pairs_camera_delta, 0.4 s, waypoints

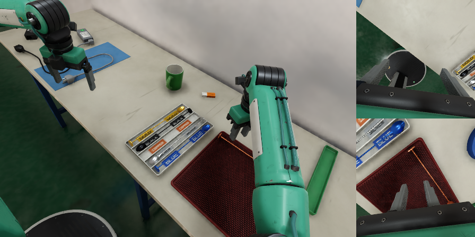R 192 50 631, -7 67 74, 91 -25 32, 34. L -335 -117 648, -8 66 75, 97 22 -9, 110. Camera 614, 7 -66 -75

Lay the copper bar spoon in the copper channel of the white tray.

R: position x=+60 y=+9 z=-3 rotation rx=+2.1 ry=-17.2 rz=-19.2 | L: position x=+0 y=+0 z=+0
